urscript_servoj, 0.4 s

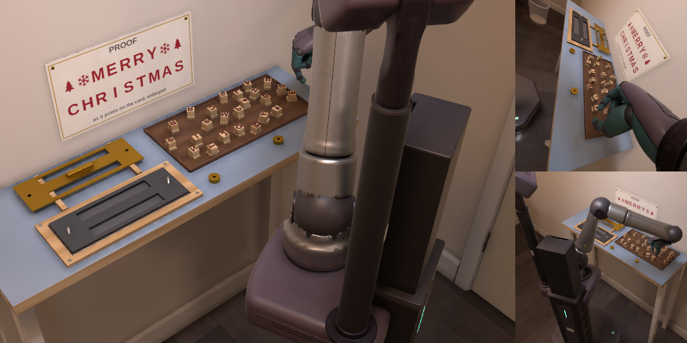R joints 71 24 -9 85 36 90 -122, 245 -384 130, 0 0 -100, 81 59 0, 8, tips 16 30 123, 16 61 124, 6 44 73, -10 40 65, -21 39 59. Torso joints 568. Base. Camera -205 874 1013, 31 -68 -66, -90 -43 2
servoj([1.2330, 0.4252, -0.1610, 1.4849, 0.6351, 1.5639, -2.1306])
rq_move(234)
set_thumb([0.016, 0.030, 0.123])
set_index([0.016, 0.061, 0.124])
set_middle([0.006, 0.044, 0.073])
set_ring([-0.010, 0.040, 0.065])
set_little([-0.021, 0.039, 0.059])
set_torso([0.568])
set_base([0.000, 0.000, 0.0000])

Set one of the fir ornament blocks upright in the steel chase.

servoj([1.0529, 0.6411, -0.0385, 1.3008, 0.5961, 1.5259, -2.1431])
rq_move(221)
set_thumb([0.016, 0.028, 0.124])
set_index([0.015, 0.067, 0.125])
set_middle([0.006, 0.044, 0.074])
set_ring([-0.010, 0.040, 0.066])
set_base([0.000, 0.000, 0.0001])
